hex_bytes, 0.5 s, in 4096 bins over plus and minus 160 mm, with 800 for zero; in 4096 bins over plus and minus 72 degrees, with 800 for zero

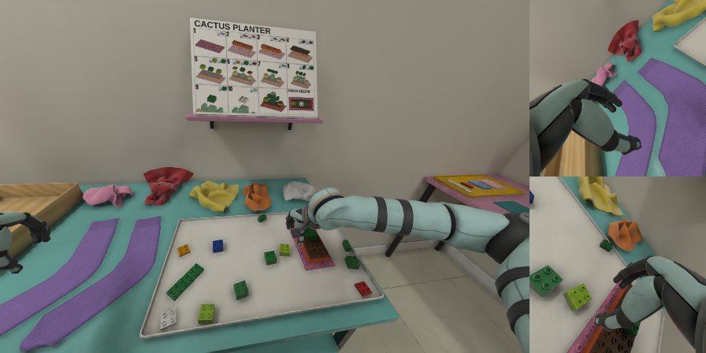R 117 423 380, 1 100 -1, -30 1 95, 53, tips 13 6 104, 18 72 105, 4 72 105. L -426 316 215, 0 100 0, 33 0 -95, 53, tips 13 -6 104, 18 -72 106, 3 -72 105. Base. Head -15 18. Camera 503, 3 51 86, 100 -6 0

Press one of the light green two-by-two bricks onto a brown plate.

8BC7F08967FE801A0559B8008008008008008008008008007FC7FF80280080080057A800800800800800800800800800800800800800800
